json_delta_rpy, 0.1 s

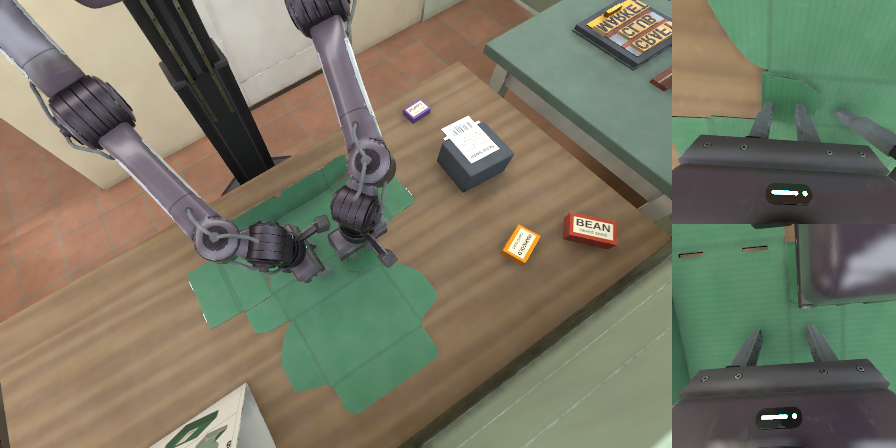R 527 0 17, 0 35 -94, 100 0 0, 60. L 563 85 23, 0 0 -100, -1 -100 0, 30. Base. Camera 786 -39 732, -39 15 -91, 54 84 -9

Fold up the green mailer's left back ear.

{"right": {"grip": 0.55}, "left": {"position": {"x": 0.0, "y": -0.1, "z": 15.3}}}
